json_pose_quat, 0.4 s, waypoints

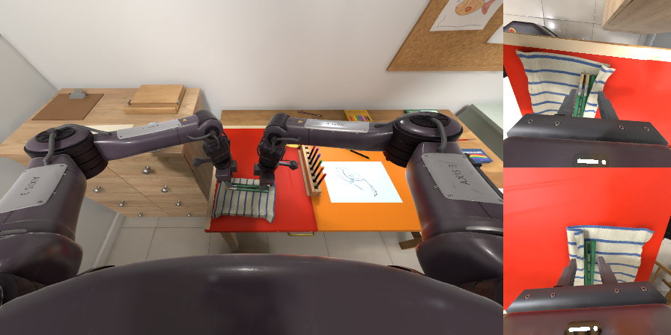R 456 -43 804, -2 10 -99, -100 -1 2, 40. L 470 89 803, -2 -11 -99, 100 1 -2, 40. Base. Head 0 56. Camera 128 0 1409, 56 0 -83, 0 -100 0
{"right": {"position": [0.456, -0.043, 0.804], "rotation": [0.032, -0.708, 0.704, 0.043], "gripper": 0.040}, "left": {"position": [0.470, 0.089, 0.803], "rotation": [0.029, 0.703, 0.709, -0.046], "gripper": 0.040}, "base": [0.000, 0.000, 0.000], "head": [0.000, 0.977]}

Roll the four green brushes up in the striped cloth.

{"right": {"position": [0.477, -0.042, 0.793], "rotation": [0.001, -0.706, 0.705, 0.073]}, "left": {"position": [0.492, 0.089, 0.792], "rotation": [0.002, 0.701, 0.710, -0.070]}, "head": [-0.003, 0.977]}
